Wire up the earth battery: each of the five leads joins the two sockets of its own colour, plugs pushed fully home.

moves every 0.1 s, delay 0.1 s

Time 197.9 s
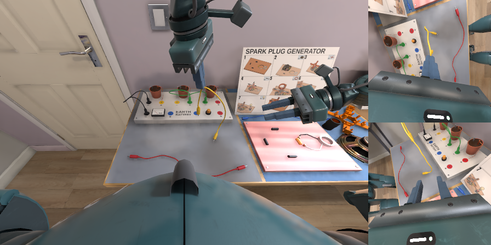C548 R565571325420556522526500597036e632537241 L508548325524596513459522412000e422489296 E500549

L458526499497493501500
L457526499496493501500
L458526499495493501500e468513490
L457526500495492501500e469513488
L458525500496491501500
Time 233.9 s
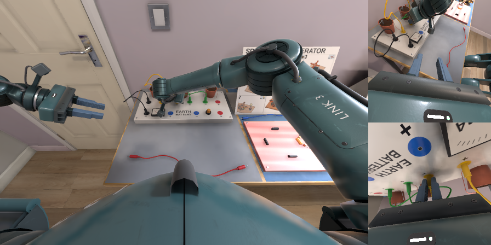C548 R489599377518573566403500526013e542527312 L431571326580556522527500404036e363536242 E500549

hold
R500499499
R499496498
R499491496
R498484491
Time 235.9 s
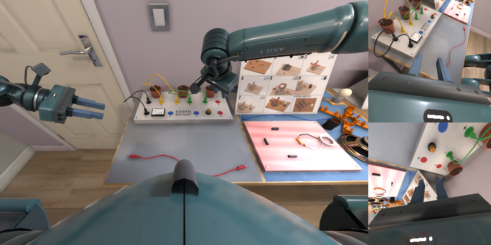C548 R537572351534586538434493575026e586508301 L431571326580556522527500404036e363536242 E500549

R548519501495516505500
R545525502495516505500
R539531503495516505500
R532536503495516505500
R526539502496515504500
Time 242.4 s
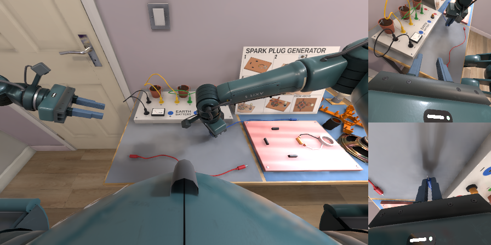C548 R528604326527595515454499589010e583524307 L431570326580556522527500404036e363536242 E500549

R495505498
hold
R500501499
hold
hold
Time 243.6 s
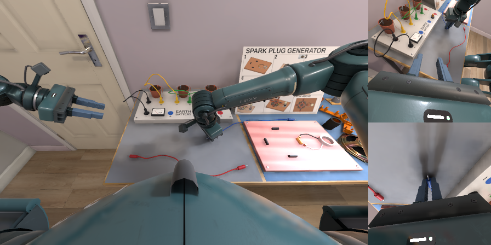C548 R526607325527595515453500588010e580526309 L431570326580556522527500404036e363536242 E500549

R500500500
hold
hold
hold
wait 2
R500500500500500500526
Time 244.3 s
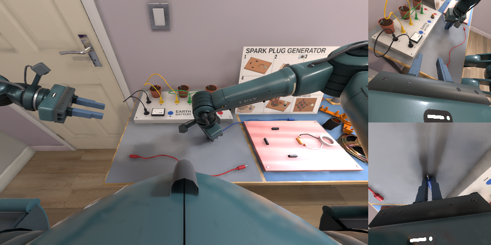C548 R526608325527595515453500588010e580526309 L431570326580556522527500404036e363536242 E500549

hold
hold
hold
hold
hold
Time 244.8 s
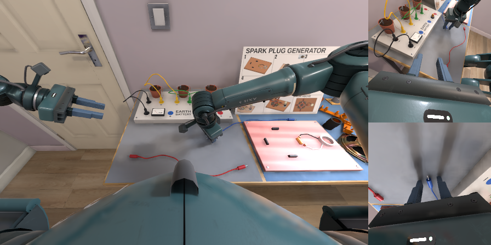C548 R526608325527595515453500588036e580526309 L431570326580556522527500404036e363536242 E500549

hold
R500499500
R500496500500500501500
R500493500498500504500
R500492500496500507500
R499493500493500513500
R499494500490500518500
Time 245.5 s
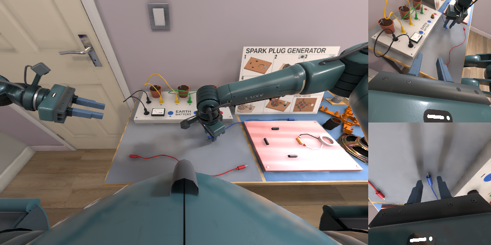C548 R526605325519598511453500588036e584526307 L431570326580556522527500404036e363536242 E500549

R500496500488500522500
R500497500487500525500
R500497499486500526500
R500497500486500526500
R500497500486499526500
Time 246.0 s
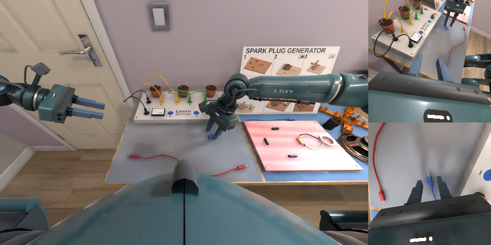C548 R525602325475596487454500589036e602533297 L431570326580556522527500404036e363536242 E500549

R500497500486499526500
R500498500487500524500
R500500500489500520500
R500500499492499514500
R500500499495500510500
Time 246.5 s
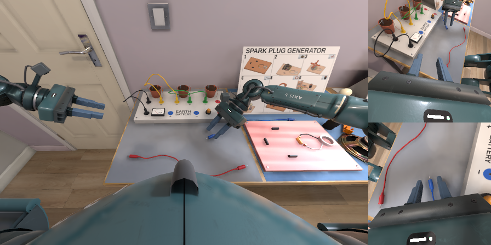C548 R526601325439572468453500589036e610546289 L431570326580556522527500404036e363536242 E500549

R499500500498500505500
hold
R499500500500500500500
R500500500
hold
hold
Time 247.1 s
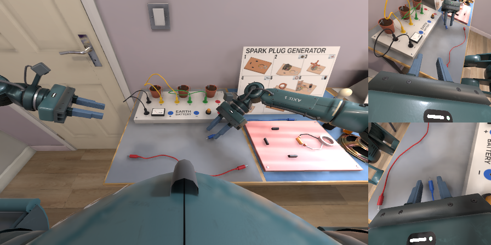C548 R525601325434567465453500589036e610549289 L431570326580556522527500404036e363536242 E500549

R500500500500500500488
R501502500
R501504500
R501505500
R501505500
R501505500
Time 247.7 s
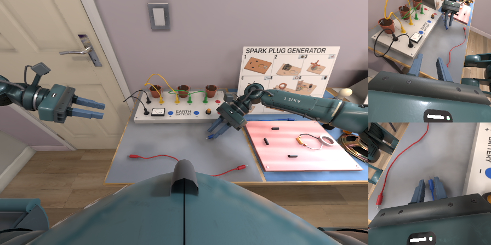C548 R526603325434567465453500589024e610549288 L431570326580556522527500404036e363536242 E500549

R501506500
R500506500
R500505500
R500505500
R500506500
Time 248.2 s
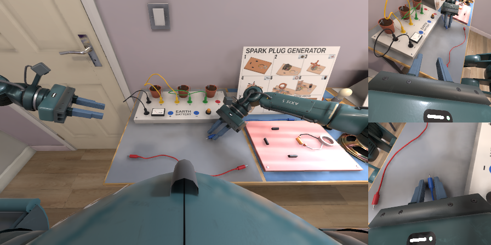C548 R526605325434567465453500589024e610550288 L431570326580556522527500404036e363536242 E500549

R500506500
R500500500
hold
hold
hold
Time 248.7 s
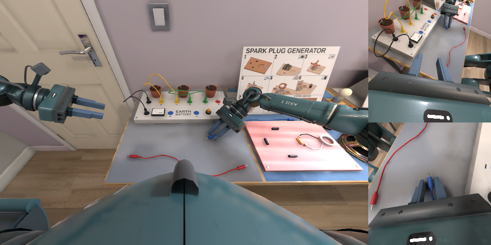C548 R526606325434567465453500588024e610551288 L431570326580556522527500404036e363536242 E500549

hold
hold
R500500500500500500476
hold
hold
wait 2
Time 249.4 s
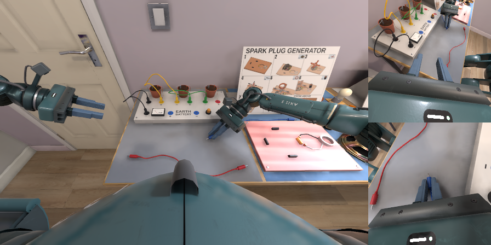C548 R526606325434567465453500589010e610551288 L431570326580556522527500404036e363536242 E500549

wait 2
R500498500
R499496499
R493492497501500499500
R486488495501499498500
R476484491502498496500
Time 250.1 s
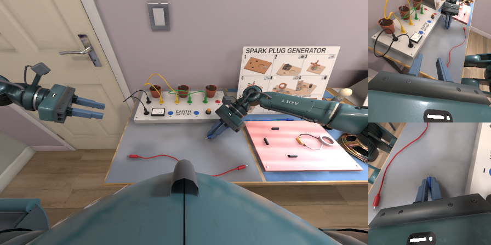C548 R524604324435568466453500588010e610550289 L431570326580556522527500404036e363536242 E500549

R467483488504498495500
R460484485505497494500
R455486482504497493500
R452488481504497493500e468483526
R452490481505497493500
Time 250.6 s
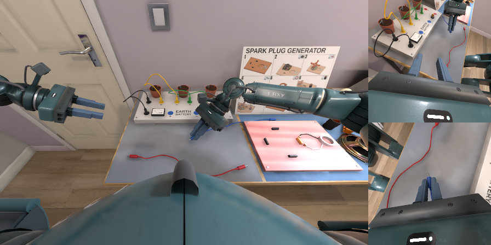C548 R504596316445577468449499586010e602545297 L431570326580556522527500404036e363536242 E500549

R452492481505497493500
R452493482505497493500
R451494481505497493500
R451496481505497493500
R452497481505497493500e441482511
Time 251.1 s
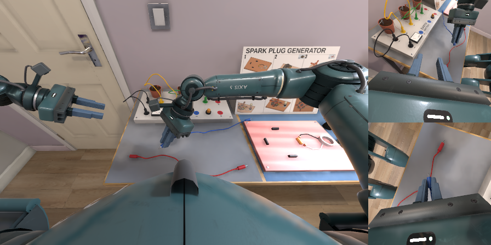C548 R477592306458586472443499582010e578535310 L431570326580556522527500404036e363536242 E500549

R452497481505497493500
R453497482506496493500
R454497484506496493500
R464496492508494493500
R478494503511491493500
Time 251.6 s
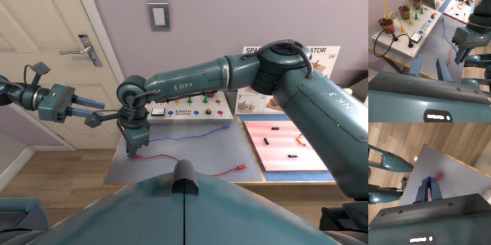C548 R452590297473594479437499578010e545527313 L431570326580556522527500404036e363536242 E500549

R496492518514487494500
R509491531517483494500
R519490540520481493500
R524491544521480493500
R526492544521480493500
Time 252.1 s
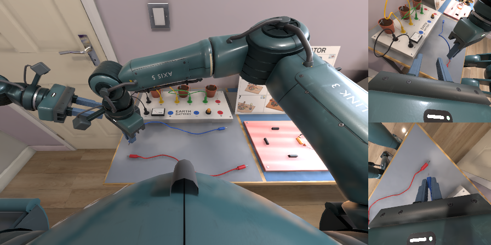C548 R454586311488599504417487554010e535519309 L431570326580556522527500404036e363536242 E500549

R526494544521480493500
R527495544521480493500
R527497543521479493500e519485499
R526501542521479493500
R525504541520480493500
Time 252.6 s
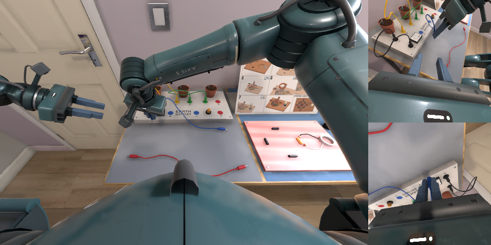C548 R469584335492592539402486512010e544511309 L431570326580556522527500404036e363536242 E500549

R524509538519481494500
R523513534518483495500
R518514526515486496500
R512513518511490496500
R506509510506494498500
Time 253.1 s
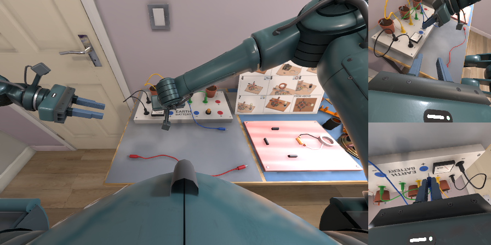C548 R480590353484577562403498478010e554511310 L431570326580556522527500404036e363536242 E500549

R503505504
R501502501501500500500
hold
hold
hold
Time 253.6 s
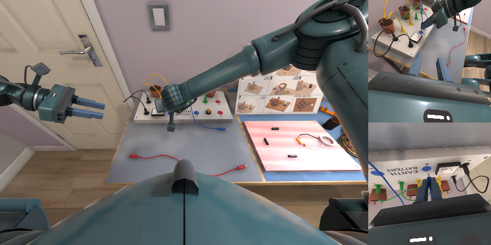C548 R481592354483574565403500475010e555512310 L431570326580556522527500404036e363536242 E500549

hold
R500500500
R501502501
R501503502
R501504502
R501504502
R500505501
R500505500
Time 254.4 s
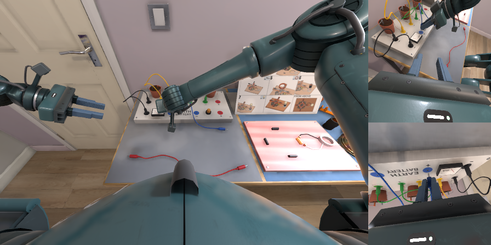C548 R482593355483574565403500475010e555513311 L431570326580556522527500404036e363536242 E500549

R500505499
R500505500
R500505500
R500504500
R500504499
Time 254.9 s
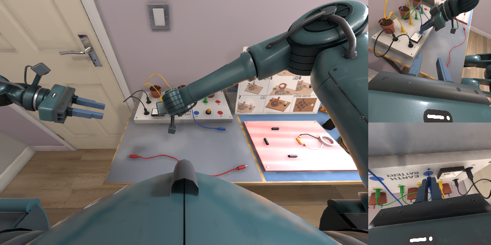C548 R482596355483574565403500475010e555515311 L431570326580556522527500404036e363536242 E500549

R500504499
hold
hold
hold
R500504500498500499500
R500506500
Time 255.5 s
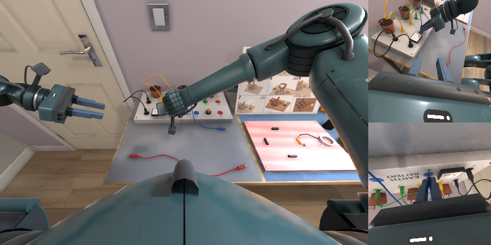C548 R482597355483574565403500475010e555516311 L431570326580556522527500404036e363536242 E500549

R500507500
R500508499
R501510499498500500500
R501512498497499499500
R501513498496499499500
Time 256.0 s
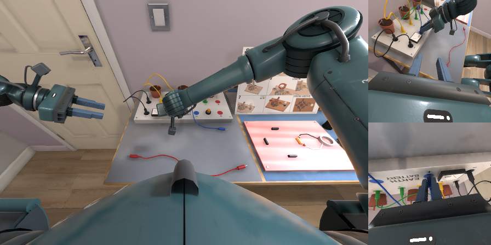C548 R482598356483574565403500475010e554517312 L431570326580556522527501404036e363536242 E500549

R502515497496500499500
R502516497495500499500
R502516496
R503518496495500498500
R503520495494500498500
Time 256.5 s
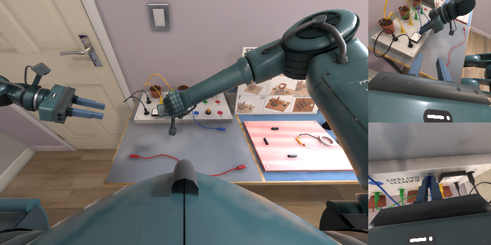C548 R482599356483575564403500474010e554517312 L431570326580556522527501404036e363536243 E500549

R500501501500500500500
hold
hold
hold
hold
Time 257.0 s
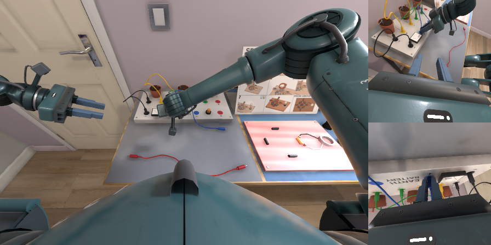C548 R482599356483574564403500474010e555517312 L431570326580556522527500404036e363536242 E500549

hold
R500500501
R500498501
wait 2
R500498501500500500526
hold
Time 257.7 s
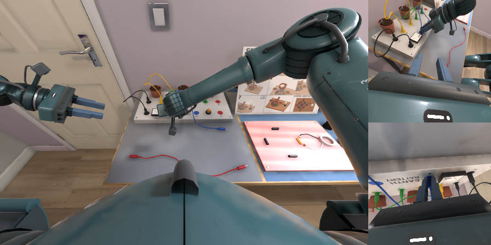C548 R482599355483575564403500474010e555517311 L431570326580556522527500404036e363536242 E500549

hold
R500501500
hold
hold
R500500499
R500498497
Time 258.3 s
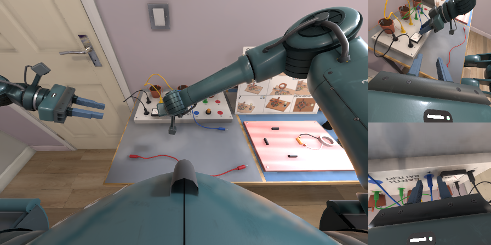C548 R482598356483575564403500474036e555517311 L431570326580556522527500404036e363536242 E500549

R501494495
R503486492
R505479488500501500500 L501500500
R510472485498504500500 L506501500
R517470484494507500500 L512502501500501501500
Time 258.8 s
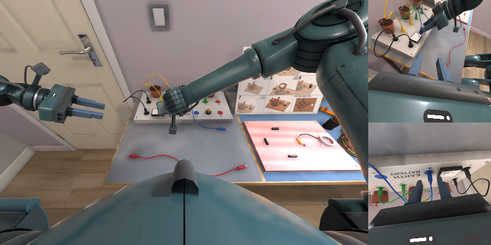C548 R483593352483575564403500474036e557512310 L431570326580556522527500404036e363536242 E500549

R524472486490511499500 L523504503500502502500
R528477488487516499500 L533505504500503502500
R530483489484519499500 L542506504499504503500
R531488490482521500500 L548506505499504504500
R530492491481523502500 L552507506500504504500e513486544
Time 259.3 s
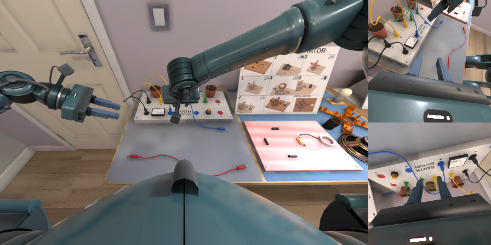C548 R496579345498586551400498498036e566502305 L446573327579559518522501402036e364533252 E500549

R529494492481523503500 L552507506500505503500e516485545
R529494492481523505500 L551507505500505503500e521484546
R530495491482523506500 L551507505500504503500
R530496491483522508500 L551507506500504504500
R529496492484522509500 L550508505499504504500
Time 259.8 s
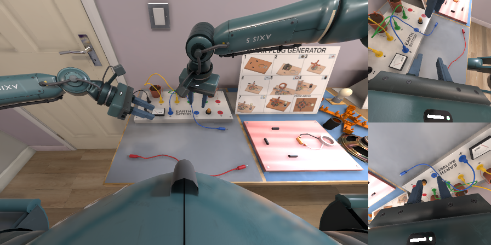C548 R512575340505598516409498541036e578504303 L474576330576564511514502401036e374525277 E500549

R530496492484522510500e533508489 L551508505500504503500
R529496492485523512500e535509486 L551509506500504503500
R529497492487522513500 L550510506500504504500
R530498492488522514500 L550510506500505504500
R530497492489522515500 L550511505500505503500
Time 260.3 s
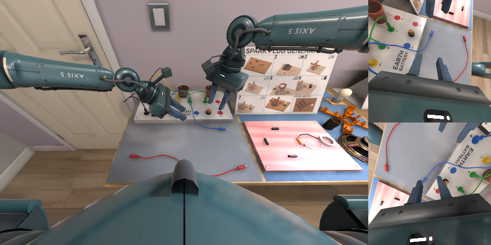C548 R528573335485598490434498575036e597510296 L502582333572569505505501400036e397519299 E500549

R530497492490523516500 L550513505500504503500
R530498492492522517500 L548516505500504503500
R530498493493522517500 L546519505500504504500
R530498493494522518500 L541523505500504504500e546513512
R530499493496522518500 L535524505500504503500e540516508
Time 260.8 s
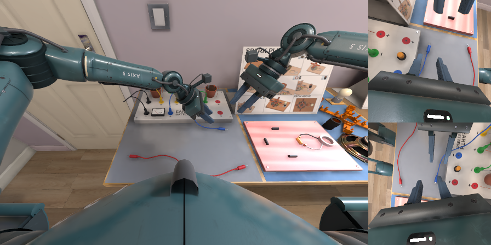C548 R544571331451586487472498596036e618521279 L528590335567574498496501400036e424523312 E500549

R530499493498522518500 L525523503500503502500
R530499493499522518500 L516519502
R527498493500520517500 L507512502500501501500
R522499494501516514500 L502506501
R516499496501512510500 L500503501
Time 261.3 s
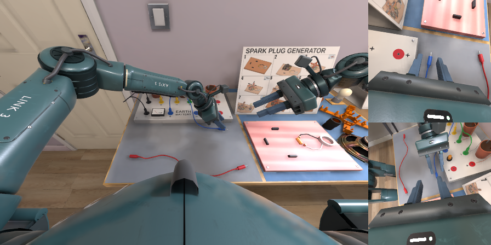C548 R560570327424564511513499599036e631532252 L541600336564576494491500400036e439531315 E500549

R510500498501507506500
R505500499501503503500
R501500500500501501500
hold
hold
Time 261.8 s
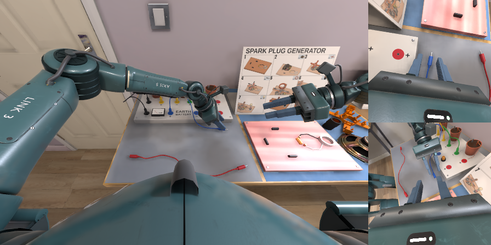C548 R565570326420555522526500597036e632535242 L541601336564577494491500400036e440531315 E500549

hold
L500501499500500500488
L500503499
L500504499
L500505498
L500505498
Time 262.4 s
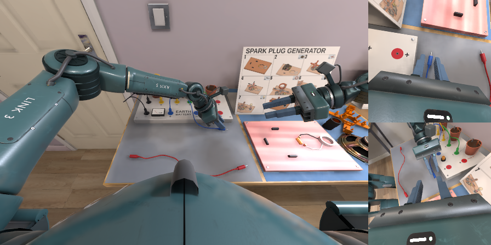C548 R565570326420555522526500597036e632535242 L541602336564577494491500400024e440532315 E500549

L500505498500501500500
L500505498
L500506499
L500506499
L500505500
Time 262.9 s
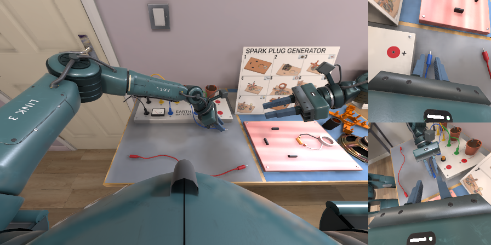C548 R565570326420555522526500597036e632535242 L541605335564577494490500400024e440534315 E500549

L500505500
L500506500
L500506500
L500506500
L500500500
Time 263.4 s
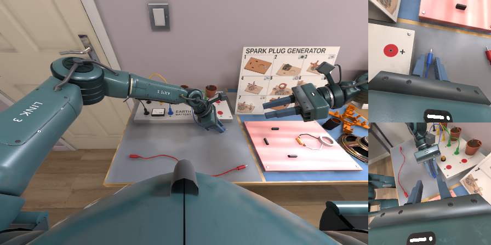C548 R565570326420555522526500597036e632535242 L541607335564576494490500400024e440535315 E500549

hold
hold
hold
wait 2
L500500500500500500476
hold
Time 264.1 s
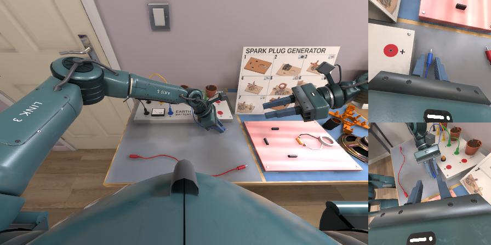C548 R565570326420555522526500597036e632535242 L541607335564577494490500400024e440535315 E500549

hold
hold
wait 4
L500499500
L500497500
L499494501502501501500
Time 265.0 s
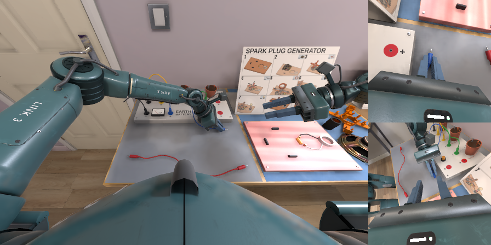C548 R565570326420555522526500597036e632535242 L541607335564577494490500400010e440535315 E500549

L498490502504503503500
L497485503506506506500
L495481505510509510500
L492479507513512513500
L490479509516515515500
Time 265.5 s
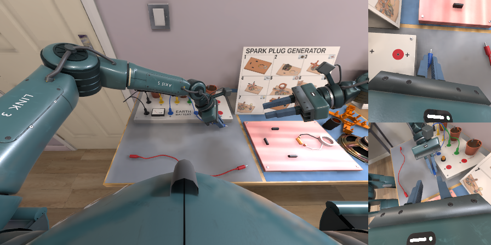C548 R565570326420555522526500597036e632535242 L539601337557582497481509402010e442527314 E500549

L488480510517516516500
L487481512518516516500
L486483512518515516500
L485486512517515517500
L484488511517516517500
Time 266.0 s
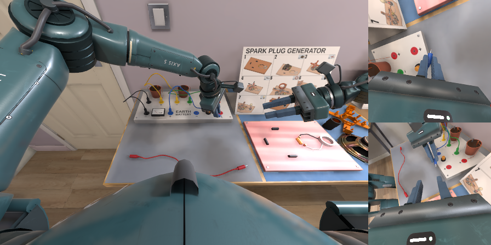C548 R565570326420555522526500597036e632535242 L533590343532594513449528419010e449512310 E500549

L484489512518516517500
L484492512518516516500e513478488
L485494511518516516500e513479488
L484496511518515517500e508487492
L484499510517515517500e503496497
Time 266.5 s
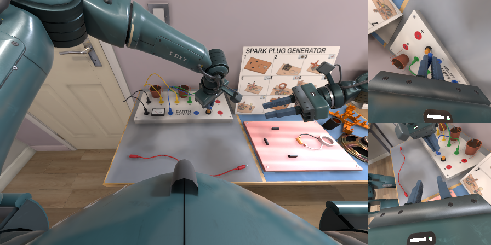C548 R565570326420555522526500597036e632535242 L524585349511592538419530449010e455500305 E500549

L484503510517516516500e501501500
L485505510518516516500e499505503
L487508508517515516500e497512507
L488512507516514515500e497517509
L491513505514512513500e497519509
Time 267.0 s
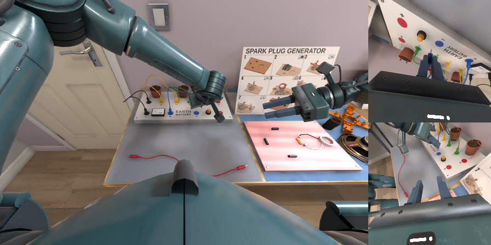C548 R565570326420555522526500597036e632535242 L516586355500576565402514484010e455502305 E500549

L495511503510509509500e499516507
L497508501506506506500e500510504
L499505501e499507503
L500503500501501501500e498506503
hold
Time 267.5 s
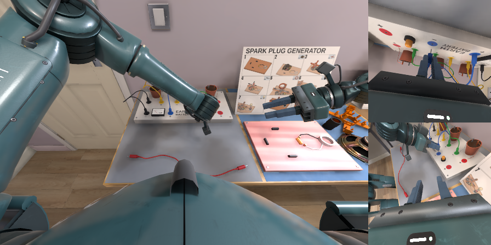C548 R565570326420555522526500597036e632535242 L513592356500565576400500500010e454509309 E500549

hold
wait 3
L500501500
L500503500
L500505499
L500505499
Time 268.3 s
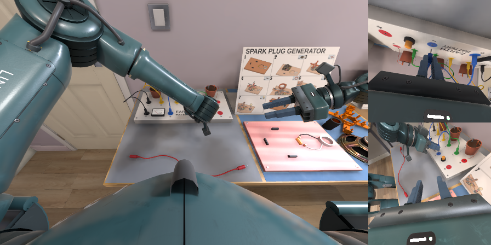C548 R565570326420555522526500597036e632535242 L513593356500564577400500500010e454510309 E500549

L500505499
L500505500
L500506500
L500506500
L500506500
